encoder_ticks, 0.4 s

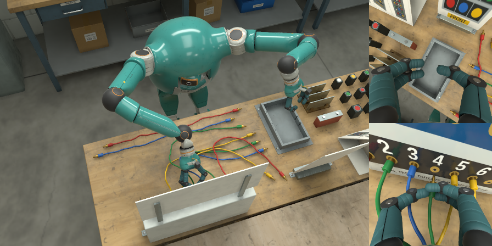R joints 138 65 -113 105 -123 53 -18, 680 -173 973, 76 -1 -65, 17 -96 21, 0, tips 0 -11 130, 12 -1 128, -12 14 132. L joints 113 85 -50 110 -96 115 -20, 510 345 1093, 35 31 -89, 42 -89 -15, 22, tips 0 20 130, 12 -19 131, -12 -19 131. Torso joints 386. Base. Camera 1146 -378 2390, -47 16 -87, 31 95 0
3624,2791,765,3246,649,2650,1843,0,0,-11,130,12,-1,128,-12,14,132,3333,3013,1484,3299,952,3359,1816,22,0,20,130,12,-19,131,-12,-19,131,386,0,0,2048

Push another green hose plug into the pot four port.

3619,2761,770,3162,751,2633,1750,0,0,-2,124,12,-1,127,-12,2,127,3333,3013,1484,3299,952,3359,1817,22,0,20,130,12,-19,130,-12,-20,130,386,0,0,2048
